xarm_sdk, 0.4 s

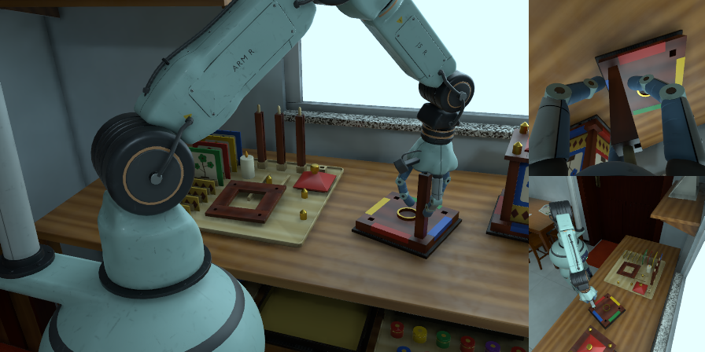R 430 -349 114, 3 9 -100, 91 41 7, 35, tips 0 -26 146, 22 12 146, -22 13 146. Base. Camera -539 -408 660, 82 35 -45, 36 -93 -6
arm.set_servo_cartesian([429.6, -348.6, 113.9, 176.1, -3.7, 114.4])
arm.set_gripper_position(208)
arm.move_thumb(0.0, -25.9, 146.4)
arm.move_index(22.0, 12.2, 146.1)
arm.move_middle(-21.6, 12.5, 146.0)
base.move(0.0, 0.0, 0.0)

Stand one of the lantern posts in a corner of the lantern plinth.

arm.set_servo_cartesian([429.8, -348.6, 162.9, 176.1, -3.7, 114.4])
arm.set_gripper_position(214)
arm.move_index(22.6, 12.5, 146.1)
arm.move_middle(-22.0, 12.6, 146.0)
base.move(0.0, -0.1, 0.0)
